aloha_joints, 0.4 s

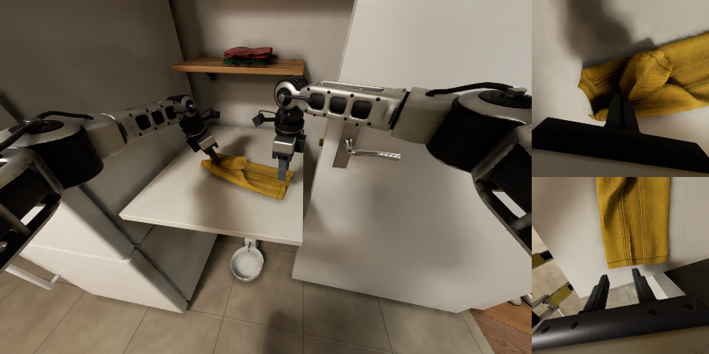R joints 96 12 -95 67 -83 88 -20, 526 -37 952, 0 3 -100, 97 -26 -1, 41. L joints 88 22 -96 39 -76 70 -35, 654 201 900, 19 -23 -95, -76 -65 0, 3. Torso joints 384. Base. Camera 125 2 1267, 76 2 -65, 3 -100 0
[1.534, 0.378, -1.672, 0.674, -1.326, 1.221, -0.609, 0.03, 1.669, 0.212, -1.657, 1.174, -1.441, 1.529, -0.351, 0.37, 0.384, 0.000, 0.000, 0.000]

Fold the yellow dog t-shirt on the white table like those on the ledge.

[1.575, 0.440, -1.704, 0.801, -1.354, 1.239, -0.459, 0.02, 1.669, 0.213, -1.657, 1.174, -1.440, 1.529, -0.352, 0.37, 0.384, 0.000, 0.000, 0.000]
